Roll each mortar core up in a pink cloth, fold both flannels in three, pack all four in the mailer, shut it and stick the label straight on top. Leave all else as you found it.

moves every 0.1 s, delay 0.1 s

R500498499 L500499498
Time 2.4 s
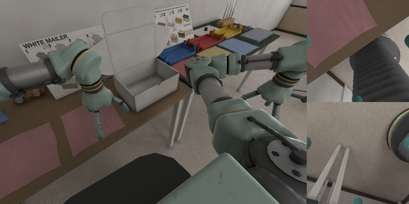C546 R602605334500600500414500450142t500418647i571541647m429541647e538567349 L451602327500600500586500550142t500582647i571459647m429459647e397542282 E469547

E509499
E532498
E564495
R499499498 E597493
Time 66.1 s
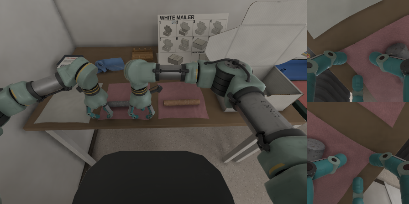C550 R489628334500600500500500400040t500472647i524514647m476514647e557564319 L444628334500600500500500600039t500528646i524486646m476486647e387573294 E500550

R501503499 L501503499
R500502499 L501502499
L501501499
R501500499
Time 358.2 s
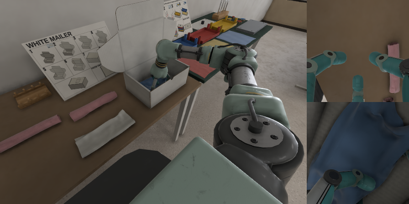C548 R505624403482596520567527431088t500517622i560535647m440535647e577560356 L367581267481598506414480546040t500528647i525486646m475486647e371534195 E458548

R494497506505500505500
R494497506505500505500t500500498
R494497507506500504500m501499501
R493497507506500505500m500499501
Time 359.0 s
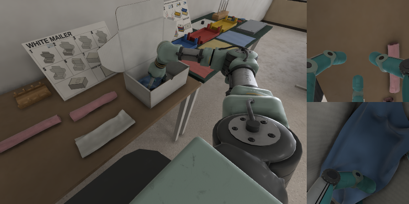C548 R500622409471591531563542435088t500517618i560535647m439534647e578561355 L367581267481598506414480546040t500528647i525486646m475486647e371534195 E458548

R496499504504500503500t500500501m502500500
R498499502t500500502m503500500
Rm504500500
Rt500500502m505500500
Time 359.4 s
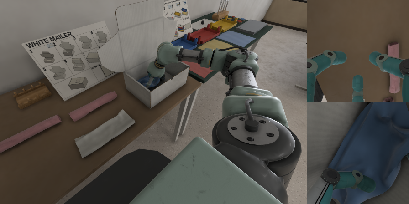C548 R498622410467588535561548437088t500517620i560535647m439535647e578562354 L367581267481598506414480546040t500528647i525486646m475486647e371534195 E458548

Rt500500501m505500500
Rt500500498m503500501
R500499499501500500500t500499499m501500501
R501499499t500500498m498501501
R502500498500500499500t500500498m496501501
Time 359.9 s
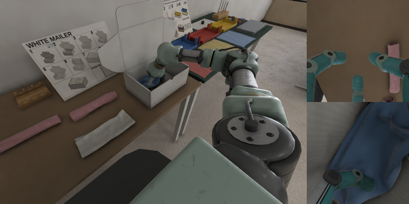C548 R498622411467588535561548437086t500517620i560535647m443534647e578562354 L367581267481598506414480546040t500528647i525486646m475486647e371534195 E458548

R504501496498500498500m494502500
R506502493496500496500m493503499
R507502490495500495500m494505497
R509501489495500494500m496507497
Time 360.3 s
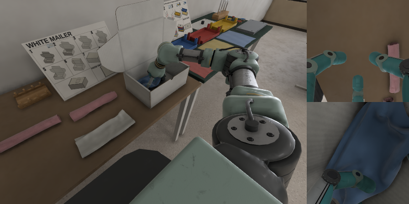C548 R499622410469589533562546436088t500517618i560535647m439532648e579562354 L367581267481598506414480546040t500528647i525486646m475486647e371534195 E458548

R510501488494500494500t500500501m499509496
R511500488494500494500i500501499m503508497
R511499488494500494500t500500501m508504499
R511498488493500493500t500500501m511497502
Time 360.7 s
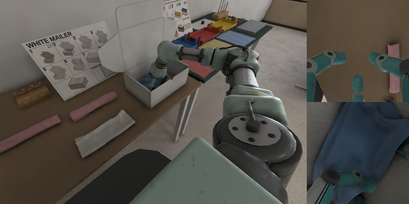C548 R503623406475593527564537433091t500517619i560534647m437540644e579561355 L367581267481598506414480546040t500528647i525486646m475486647e371534195 E458548

R510497488493500493500t500500502m505493503
R510494488493500493500t500500502m499494502
R509491489493500494500t500500501i500500501m496496502
R508484491495500495500t500500498m497499501
